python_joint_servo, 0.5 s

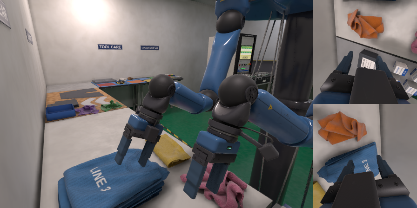R joints -14 21 94 -7 -88 -77, 641 -102 994, 47 0 -88, 88 0 47, 70. L joints -19 14 108 -7 -100 -74, 552 79 995, 38 0 -93, -93 0 -38, 70. Torso joints 748. Base. Camera 792 260 1278, -52 -80 -29, -83 55 -1
right.servo_j([-0.246, 0.374, 1.643, -0.117, -1.541, -1.347])
right.gripper.move(0.070)
left.servo_j([-0.339, 0.236, 1.884, -0.127, -1.753, -1.283])
left.gripper.move(0.070)
torso.move(0.748)
base.move(0.000, 0.000, 0.000)

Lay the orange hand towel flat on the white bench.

right.servo_j([-0.248, 0.381, 1.658, -0.117, -1.561, -1.348])
left.servo_j([-0.339, 0.244, 1.894, -0.127, -1.771, -1.286])
torso.move(0.695)
